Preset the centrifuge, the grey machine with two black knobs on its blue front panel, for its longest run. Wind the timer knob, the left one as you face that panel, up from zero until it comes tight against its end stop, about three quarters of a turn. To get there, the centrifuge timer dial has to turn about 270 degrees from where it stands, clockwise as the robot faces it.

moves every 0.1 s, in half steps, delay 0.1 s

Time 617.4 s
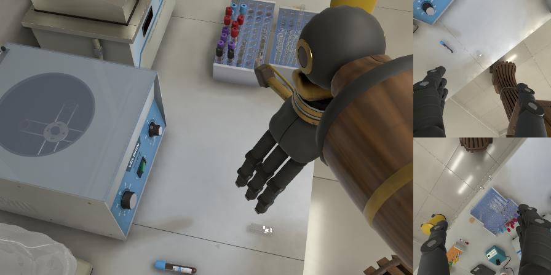C559 R569618422500600500416500446126t500425645i523574647m500574647r477574647e637589378 L528627316500600500584500554126t500576645i523426647m500426647r477426647e556565235

hold
R500494500e500496500 L500494500
R500484500e500484500 L500484500e500484500
R502470500e500470500 L500470500e500472500
R502458500e498470504 L502458498e502462500
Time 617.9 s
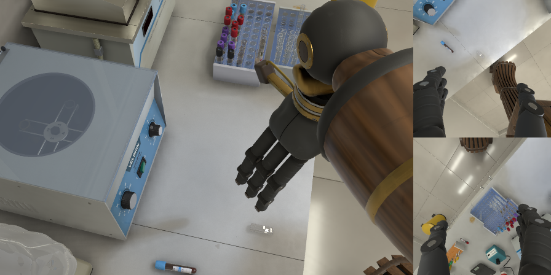C559 R569615422500600500416500446126t500425645i523574647m500574647r477574647e637586378 L528624316500600500584500554126t500576645i523426647m500426647r477426647e556561235

R500446500e498464502 L502448498e506454502
R500446500e500456500 L502446500e506450502
R500450500e502454498 L502452500e504454502
R500458500e500456500 L500458500e500458500
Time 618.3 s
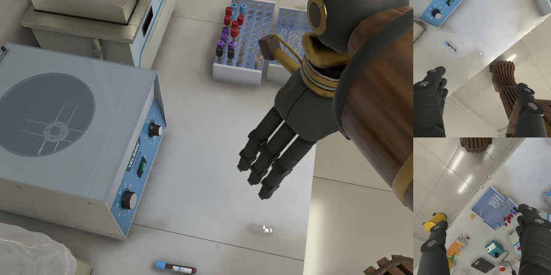C559 R569605422499600500416500446126t500425645i523574647m500574647r477574647e637579378 L528614316500600500584500554126t500576645i523426647m500426647r477426647e557553235

R500456500e500456500 L500456500e500456500
R498456500e500456500 L500456500e500456500
R500454500e500456500 L500454500e500456500
R500456500e500456500 L502456500e500458500
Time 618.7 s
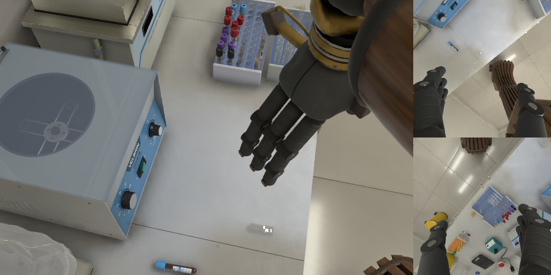C559 R569594422500600500416500446126t500425645i523574647m500574647r477574647e637567378 L528603316500600500584500554126t500576645i523426647m500426647r477426647e557541235

R500462500e498460500 L502464500e496462498
R500476500e502460496 L500478500e492474496
Re502476496
L500498498
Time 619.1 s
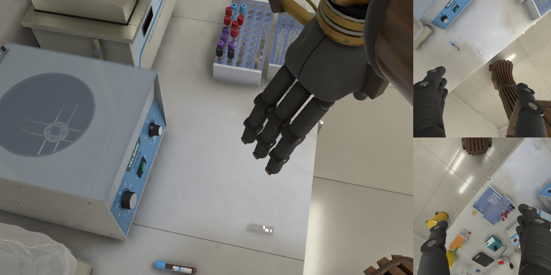C559 R569589422500600500416500446126t500425645i523574647m500574647r477574647e637559378 L528597316500600500584500554126t500576645i523426647m500426647r477426647e556535235

hold
hold
L502498502500498498500t500499500i500501500m500501500r500501500
L502502504503482484500t500491500i500509500m500509500r500509500
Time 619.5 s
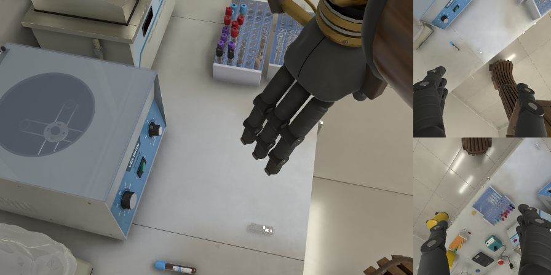C559 R569589422500600500416500446126t500425645i523574647m500574647r477574647e637559378 L528597316501600500584499554126t500575645i523426647m500426647r477426647e556535235

L504510508506464466500t500488500i500512500m500512500r500512500
L505520512505450444500t500489500i500511500m500511500r500511500
L503524516500438428500t500491500i500511500m500511500r500511500
L503528516493436420500t500493500i500511500m500511500r500511500
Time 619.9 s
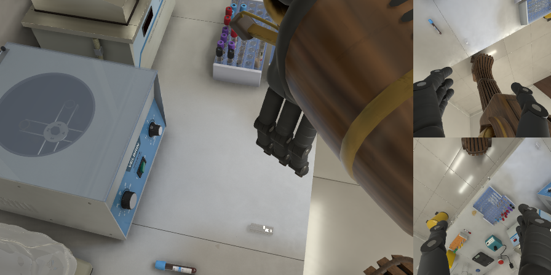C559 R569588422500600500416500446126t500425645i523574647m500574647r477574647e637559378 L530601319538592510552470580105t500563645i523440647m500440647r477440647e542548235

L505528516487440417500t500494500i500511500m500511500r500511500
L505526516479446413500t500494500i500511500m500511500r500511500
L505526516475452411500t500493499i500511500m500511500r500511500
L503530514471458412500t500492499i500504500m500504500r500504500
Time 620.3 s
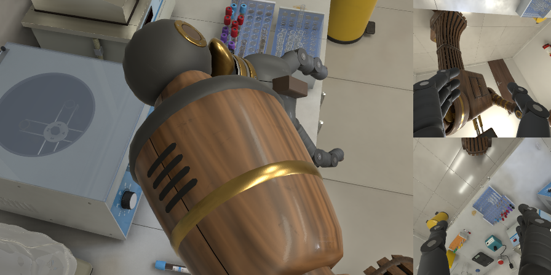C559 R569588422500600500416500446126t500425645i523574647m500574647r477574647e637559378 L532606323581553525491469595084t500556646i523454647m500454647r477454647e528572234

L499530512467464412500t500491500i500504500m500504500r500504500
L494524508467472422500t500490500i500503500m500503500r500503500
L494520506470478432500t500499500i500502500m500502500r500502500
L496518506472484436500t500490499i500508499m500508499r500508499
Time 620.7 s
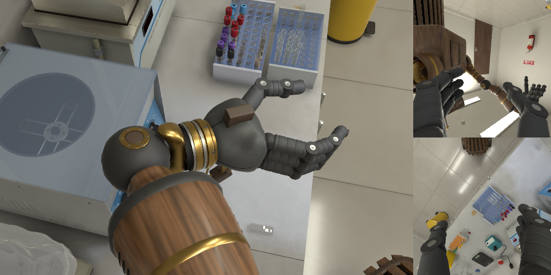C559 R569589422500600500416500446126t500425645i523574647m500574647r477574647e637559378 L531611326592507538461508592072t500547645i523458647m500458647r477458647e524593233

L494516504474488439500t500497500i500501500m500501500r500501500
L490516505474490441500t500496500e507556486
L488518507474490441500t500499500e507552488
L484520503470494436500e504528492
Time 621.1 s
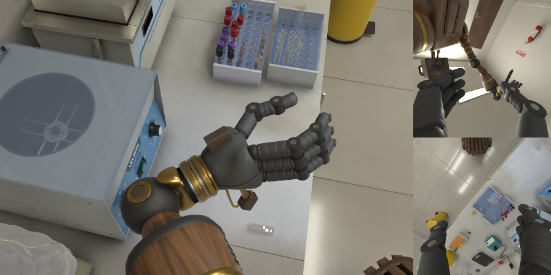C559 R569589422500600500416500446126t500425645i523574647m500574647r477574647e637559378 L529614327583473548466543583066t500543645i523459647m500460647r477460647e525603231

L482520499468498428500e502506498
L480520501467498422500e506522492
L476522501469502418500e518552475
L474524498471506416500e520552475
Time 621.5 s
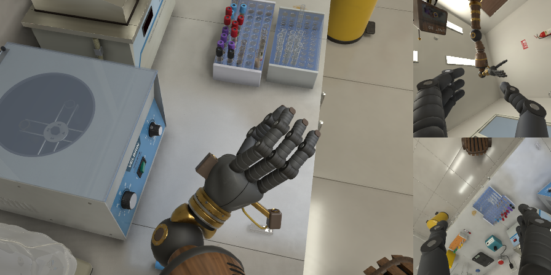C559 R569588422500600500416500446126t500425645i523574647m500574647r477574647e637559378 L523619327558443559502573568066t500543645i523459647m500459647r477459647e527609228

L472524498475510417500e521544477
L472524500479512419500
L472526500483514413500
L470530498486516405500
